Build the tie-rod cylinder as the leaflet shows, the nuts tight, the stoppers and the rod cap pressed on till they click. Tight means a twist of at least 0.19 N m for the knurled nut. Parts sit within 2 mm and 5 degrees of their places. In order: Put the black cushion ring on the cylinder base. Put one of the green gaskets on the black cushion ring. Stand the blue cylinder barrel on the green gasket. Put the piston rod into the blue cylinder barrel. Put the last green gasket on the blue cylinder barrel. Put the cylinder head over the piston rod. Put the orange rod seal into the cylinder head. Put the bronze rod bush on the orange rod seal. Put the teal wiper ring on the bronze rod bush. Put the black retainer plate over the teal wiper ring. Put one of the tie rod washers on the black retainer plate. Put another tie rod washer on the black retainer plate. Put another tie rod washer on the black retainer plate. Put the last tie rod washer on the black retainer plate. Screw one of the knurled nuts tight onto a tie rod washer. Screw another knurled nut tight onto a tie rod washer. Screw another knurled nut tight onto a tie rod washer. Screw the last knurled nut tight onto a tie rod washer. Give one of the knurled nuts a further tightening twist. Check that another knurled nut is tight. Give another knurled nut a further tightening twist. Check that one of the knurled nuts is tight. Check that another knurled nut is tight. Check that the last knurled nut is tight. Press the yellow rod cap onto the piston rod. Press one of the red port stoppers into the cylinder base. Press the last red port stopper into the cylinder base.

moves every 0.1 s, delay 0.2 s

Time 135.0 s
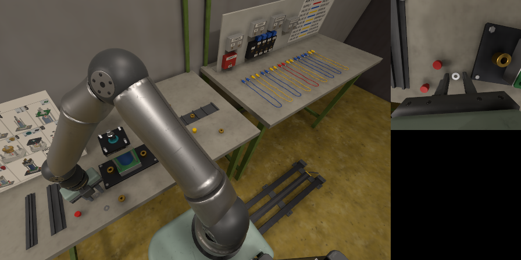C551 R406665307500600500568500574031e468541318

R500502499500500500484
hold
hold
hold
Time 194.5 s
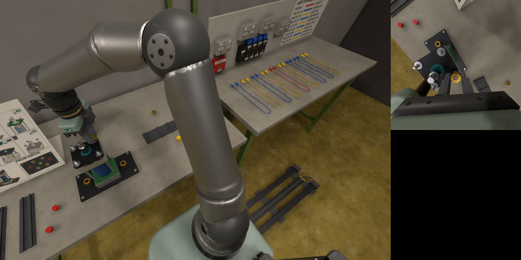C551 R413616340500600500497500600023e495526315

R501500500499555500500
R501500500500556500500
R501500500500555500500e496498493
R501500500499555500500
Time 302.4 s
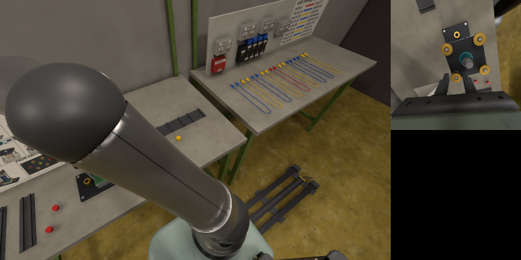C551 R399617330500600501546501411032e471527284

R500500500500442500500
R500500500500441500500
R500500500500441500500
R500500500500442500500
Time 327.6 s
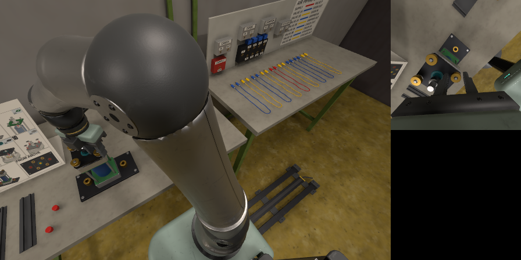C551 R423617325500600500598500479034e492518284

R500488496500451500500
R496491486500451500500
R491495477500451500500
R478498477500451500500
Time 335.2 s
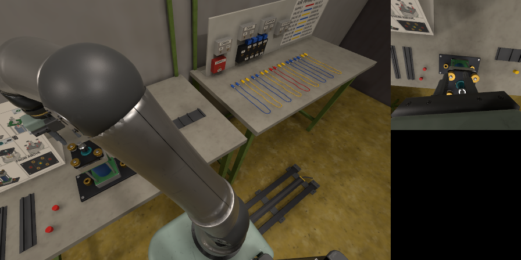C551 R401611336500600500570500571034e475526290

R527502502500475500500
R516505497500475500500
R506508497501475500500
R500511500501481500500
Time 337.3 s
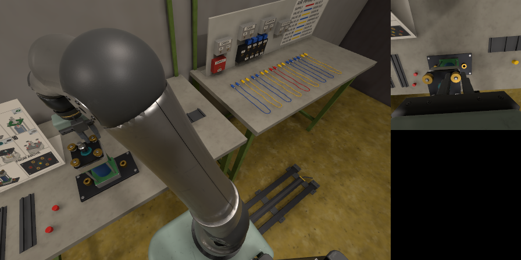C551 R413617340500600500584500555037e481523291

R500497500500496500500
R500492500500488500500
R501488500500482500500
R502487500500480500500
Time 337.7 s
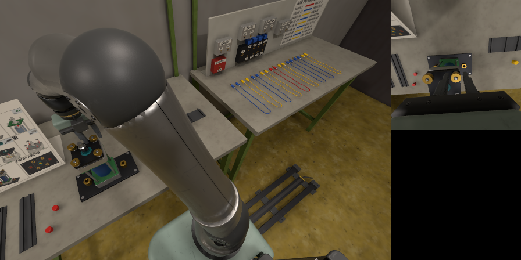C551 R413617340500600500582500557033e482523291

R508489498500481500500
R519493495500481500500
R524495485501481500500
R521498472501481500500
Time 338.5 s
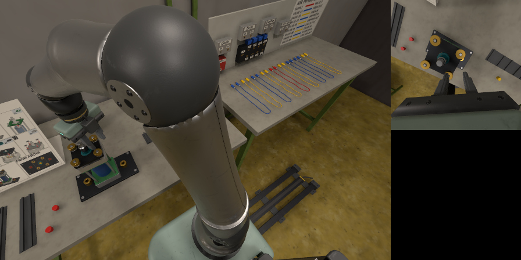C551 R423610329499600501537500593033e496517286

R499511501499485500500
R501511502
R501510500500499500500
R500507500
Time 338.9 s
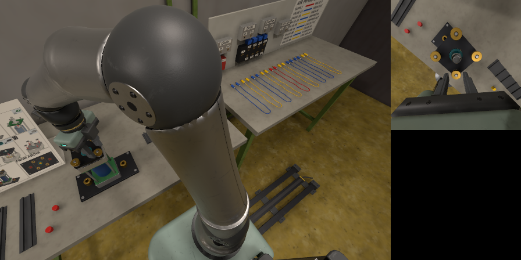C551 R422614325500600500511500599033e495517286

R499504500500500500466
hold
hold
hold
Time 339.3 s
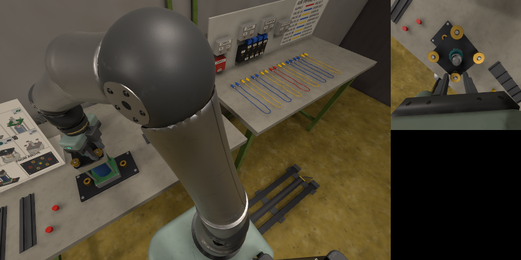C551 R423617325500600500510500599032e494518286

R500500501500512500500
R500500501500534500500
R500500501500550500500e497500494
R500500501500555500500
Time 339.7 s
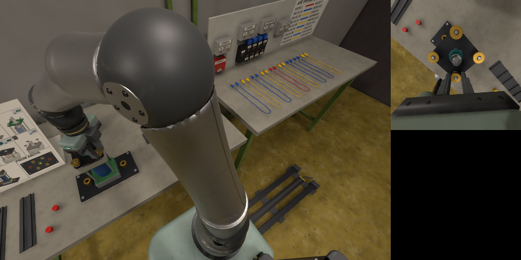C551 R423617325500600500517500599024e494518286

R500500500500543500500
R500500500500521500500
hold
hold
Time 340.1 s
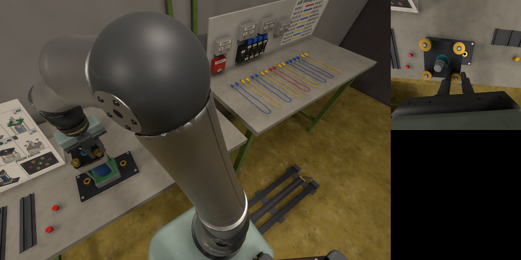C551 R422617325500600500577500564024e493518284

R500500500500501500515
R500500500500501500510
hold
hold
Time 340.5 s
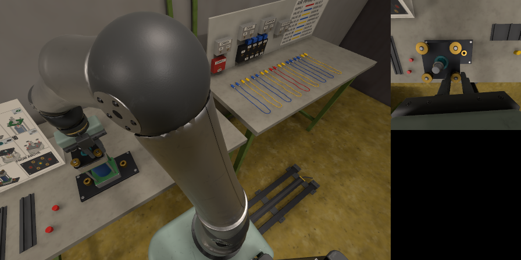C551 R422617325500600500580500560025e493518284

R500499500500498500500
R500494500500491500500
R500489500500484500500
R500487499500480500500
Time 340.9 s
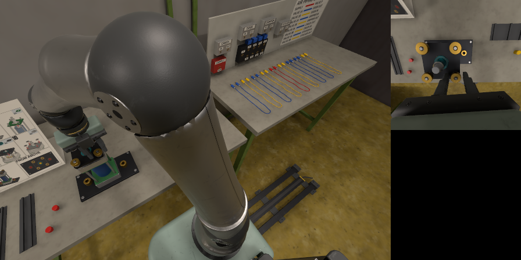C551 R422617325500600500580500560034e493518284

R500488496500479500500
R497491486500479500500
R491494477500479500500
R478498477500479500500
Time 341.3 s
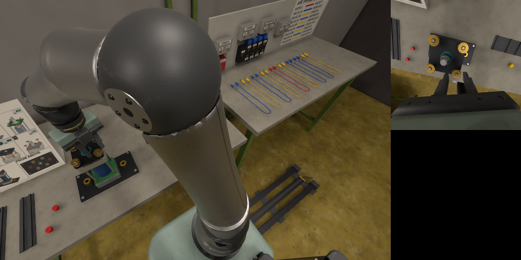C551 R422612324500600500560500580034e496517284

R468500483500480500500
R469502493500480500500
R478503501500480500500
R490506504500480500500
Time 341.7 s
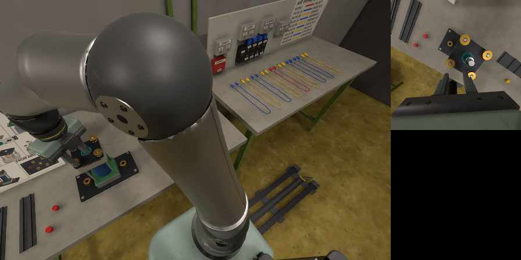C551 R414610316500600500532500595034e492518283

R497510502500481500500
R501511500500488500500
R501511500
R501509500
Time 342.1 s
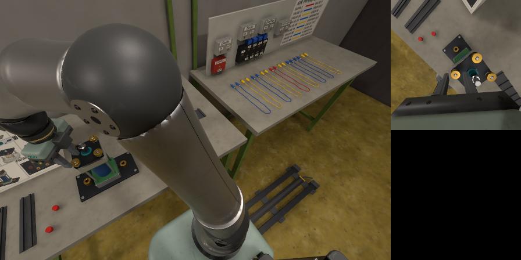C551 R408613316500600500502500600034e486520286

R500506500500500500466
R500502500
hold
hold
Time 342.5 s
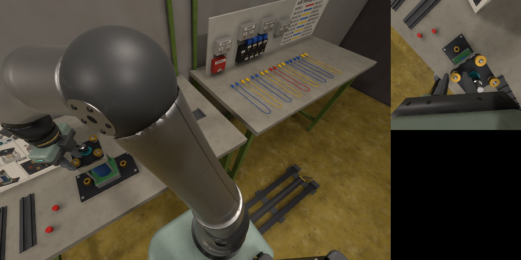C551 R408617316500600500498500600029e485521286

R500500500500504501500
R500500500500523500500
R500500500500544500500
R500500501500554500500
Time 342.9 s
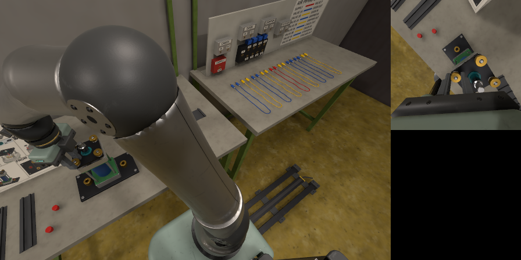C551 R408617316500600500500500600023e485521286

R500500500500551500500e497500492
R500500500500532500500
R500500500500512500515
R500500500500503500510
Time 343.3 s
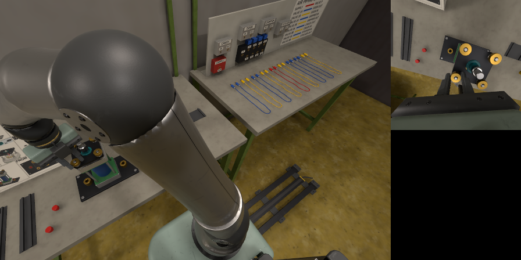C551 R408617316500600500565500576024e484521283

hold
hold
R500499500500498500500
R500494500500493500500
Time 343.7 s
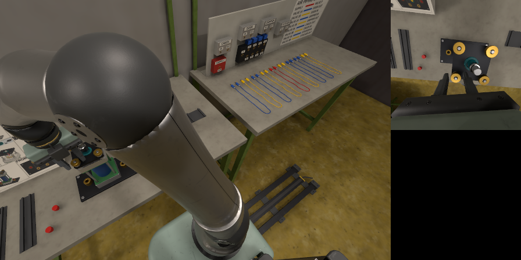C551 R408617316500600500573500568034e484521283

R500489500500487500500
R499487500500484500500
R496488501500483500500
R486491503500483500500
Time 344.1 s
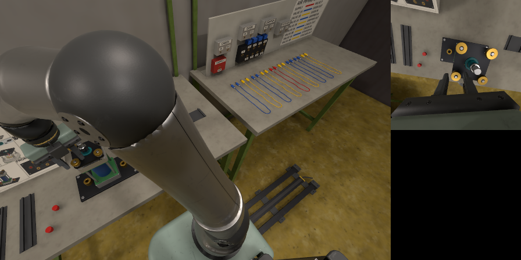C551 R408615316500600500565500576034e485520283

R477495509500483500500
R477498522500484500500
R483499532500484500500
R493501531500484500500
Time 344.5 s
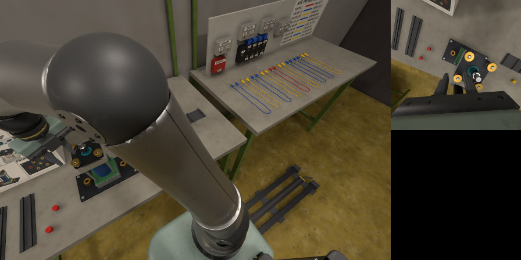C551 R402611318500600500544500590034e482522285

R502504522500483500500
R504507510500483500500
R501510502500485500500
R500511499500491500500
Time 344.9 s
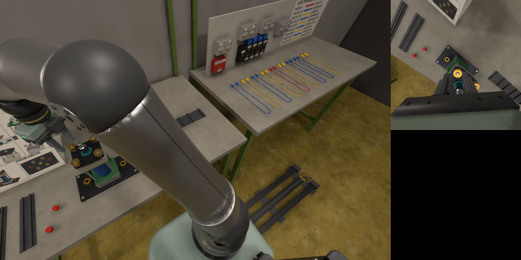C551 R399611330500600500520500598034e476526291

R500511499
R500508500
R500506500500500500466
hold
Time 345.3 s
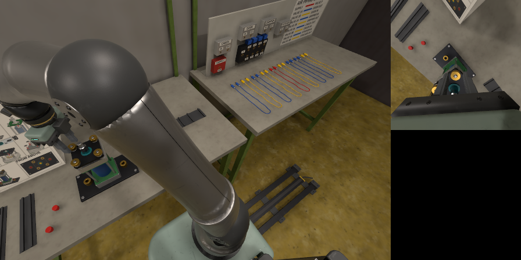C551 R399616331500600500505500600034e475526292

hold
hold
R500501501500504500500
R500501501500523500500
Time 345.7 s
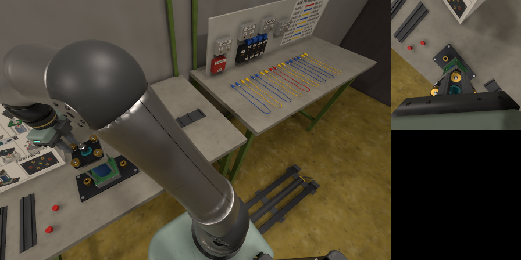C551 R399617330500600500505500600024e475526293

R500501501500545500500
R500501501500554500500e494501488
R500501501500551500500
R500501500500533500500
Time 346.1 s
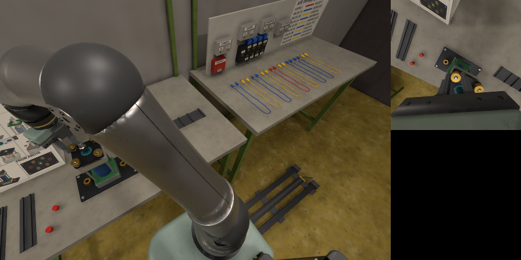C551 R399617330500600500547500588024e474527291

hold
hold
R500501500500501500500
R500501500500501500514
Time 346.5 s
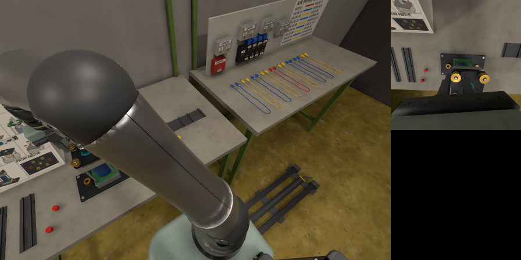C551 R399617330500600500577500564023e473527288

R500501500500501500510
R500500500
hold
hold
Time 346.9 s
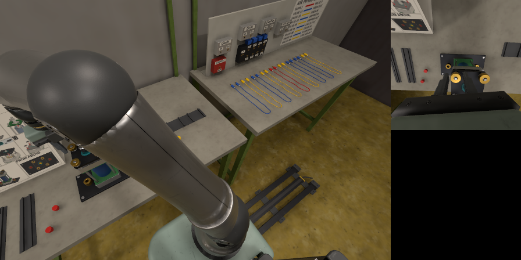C551 R399617330500600500577500563033e473527288

hold
R500493500
R501484501
R505472503
R512465506500499500500
R526470513
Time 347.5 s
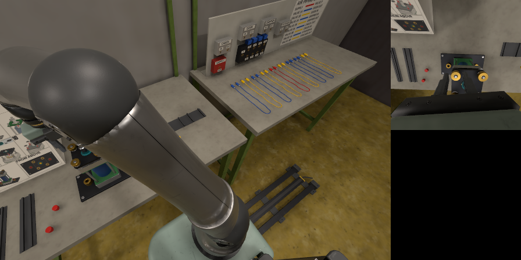C551 R399614331500600500577500563033e474526288

R539481520500498500504
R546495523
R547506524500498499497
R546514524500498499500
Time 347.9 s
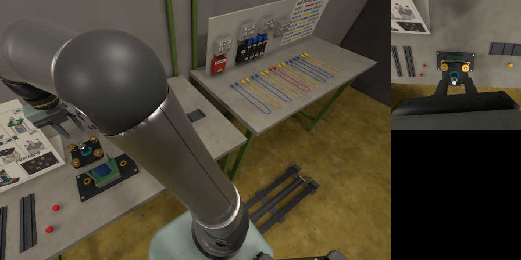C551 R410602336499600500576500565038e484521288

R546518523500498500500
R545521523500498500500
R544523523500498499500
R543526522500498499500
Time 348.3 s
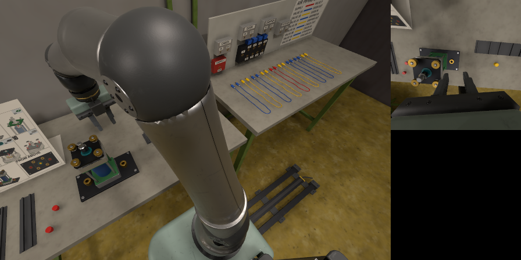C551 R431607346499600500574500567035e494518289

R542527521500498500500
R541529521500498500500
R540530521501498500500
R539532520501498500500
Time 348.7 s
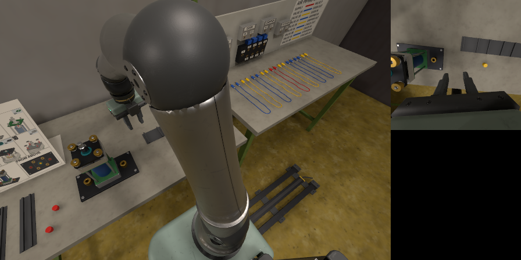C551 R450618356500600500572500569035e498518291

R539533520500498500500
R537535520500498499500e489509520
R535537518e487511523
R530538515501499500500
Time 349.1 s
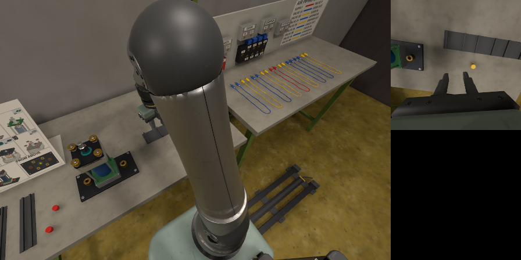C551 R467632365499600500570501572035e497519298

R524537513501499500500
R515529508500499500500
R507519503
R502509501
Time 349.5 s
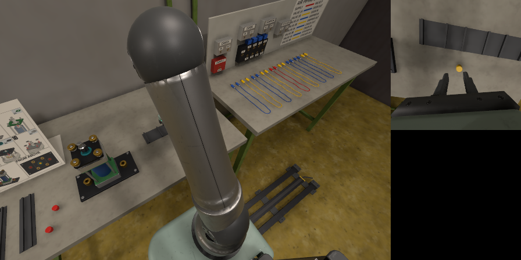C551 R480648372500600500568500573035e492524310

hold
hold
hold
hold
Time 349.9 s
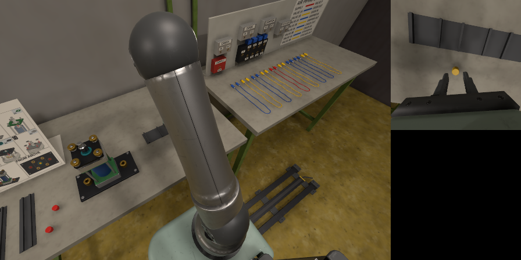C551 R482654373500600500568500573035e491527314

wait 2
R500506499
R500512498
R500518499
R500520499
R500516500
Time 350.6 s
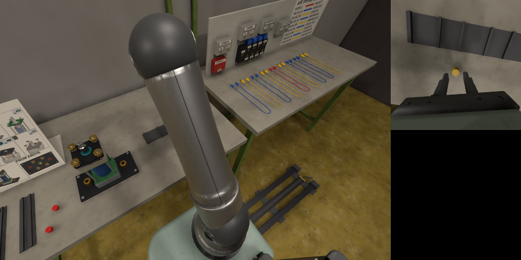C551 R482656372500600500568500573035e490527315

R500510500
R500505500
R500503500
hold
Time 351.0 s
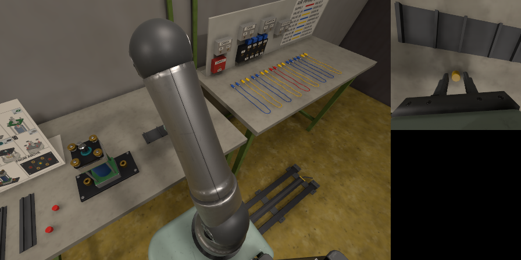C551 R482663372500600500568500573035e488531320

hold
R500500500500500500465
hold
hold
